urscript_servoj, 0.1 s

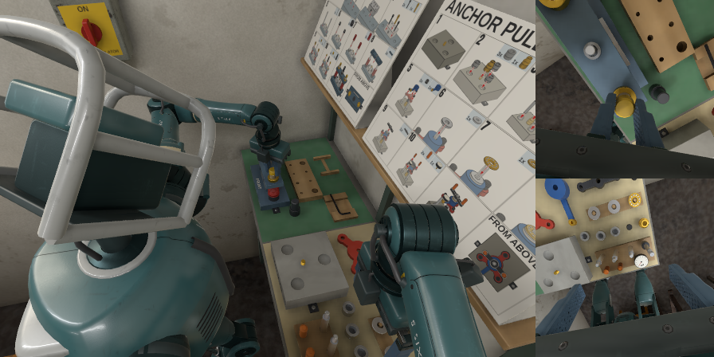R joints 116 33 -89 107 -65 97 -104, 383 -97 1122, 0 0 -100, 0 -100 0, 110. L joints 111 100 -107 129 -98 93 77, 311 428 970, 9 10 -99, 74 -67 0, 24. Torso joints 392. Base. Camera 202 -268 1605, 9 72 -69, 99 -16 -3
servoj([2.0159, 0.5753, -1.5583, 1.8749, -1.1355, 1.6967, -1.8097]) # right
rq_move(0) # right
servoj([1.9377, 1.7373, -1.8667, 2.2507, -1.7111, 1.6277, 1.3427]) # left
rq_move(200) # left
set_torso([0.392])
set_base([0.000, 0.000, 0.0000])

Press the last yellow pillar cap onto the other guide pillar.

servoj([2.0157, 0.5760, -1.5584, 1.8765, -1.1360, 1.6958, -1.8093]) # right
servoj([1.9402, 1.7361, -1.8631, 2.2502, -1.7069, 1.6337, 1.3431]) # left
rq_move(226) # left
set_base([0.000, 0.000, 0.0001])
